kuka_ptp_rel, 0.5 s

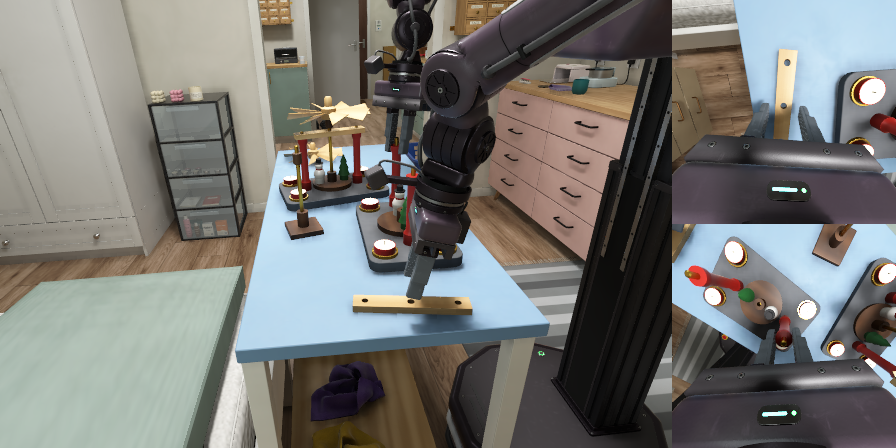R joints 94 34 -104 119 -71 -11 133, 429 -68 986, 13 11 -99, 65 -76 0, 23. L joints 88 54 -121 110 -49 -21 131, 464 225 871, 20 -4 -98, -17 -99 1, 42. Torso joints 819. Base. Camera 595 684 1193, -5 -90 -44, -100 7 -4

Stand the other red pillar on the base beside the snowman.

R: PTP_REL {A1 -1.62, A2 -0.34, A3 -0.96, A4 -1.01, A5 1.27, A6 -1.72, A7 -1.00}
R: GRIP(14.8)
